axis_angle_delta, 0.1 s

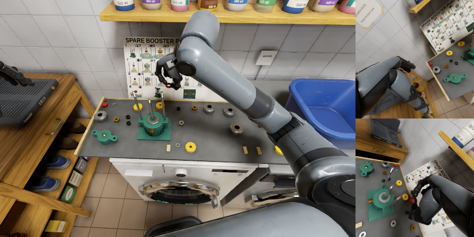R 542 -75 243, -1 -1 -100, 88 48 -1, 7, tips 17 29 108, 25 60 109, 6 44 65, -13 42 58. L 501 347 310, 0 0 -100, -98 17 0, 96, tips 17 13 122, 29 -106 123, 6 -107 125, -18 -107 121. Base. Head -12 52. Camera 124 -16 586, 61 -13 -78, -21 -98 0

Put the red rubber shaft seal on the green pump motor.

right position: -0.7 4.7 0.8; rotation: 0.28 -0.04 0.96 1.9; gripper: 0.0; thumb: 0.1 0.3 -0.2; index: 0.0 -0.4 -0.2; middle: 0.0 0.0 0.0; ring: 0.0 0.0 0.0
left position: 0.0 0.0 0.0; rotation: -0.96 -0.23 -0.15 0.1; thumb: 0.0 0.0 0.0; index: 0.0 0.0 0.0; middle: 0.0 0.0 0.0; ring: 0.0 0.0 0.0
base: 0.0 0.0 0.0
